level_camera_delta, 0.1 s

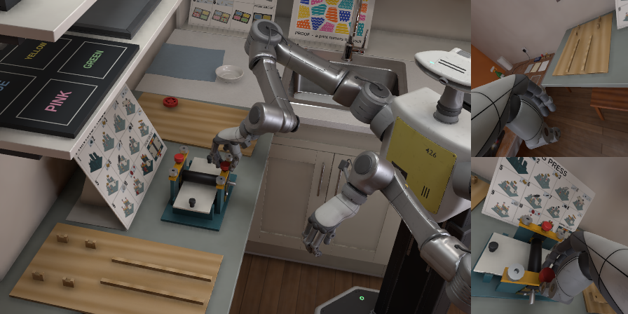R 34 1085 1404, 0 100 0, -84 0 55, 22, tips 15 31 134, 26 70 135, 6 69 134, -11 47 60. L 273 1052 1061, 0 100 1, 84 0 54, 30, tips 15 -28 134, 25 -74 135, 7 -73 135, -11 -74 131. Base. Camera 1235, 4 60 80, 100 -6 0

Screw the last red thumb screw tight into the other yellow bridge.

R500500501500491500501t500500500i500501500m500501500r500499500 L500500501500500500499t500500500i499499500m500501500r500500500 B500500500
